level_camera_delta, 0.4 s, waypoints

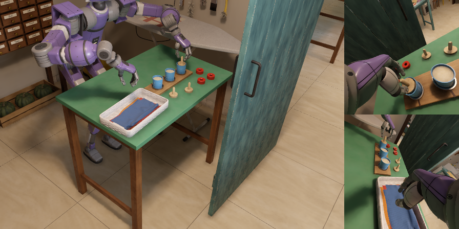R -175 901 1411, 0 100 0, 96 0 29, 21, tips 15 29 124, 21 64 125, 4 65 125, -13 65 122. L 107 932 1765, 0 100 0, -88 0 48, 31, tips 15 -24 124, 24 -69 125, 6 -70 125, -10 -41 66. Base. Camera 1853, 3 61 79, 100 -5 0

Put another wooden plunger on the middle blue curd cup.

R500500500500500500501t500499500i500500500m500500500r500500500 L505470487499500501501t500501500i500500500m500500499r500500500 B500500500
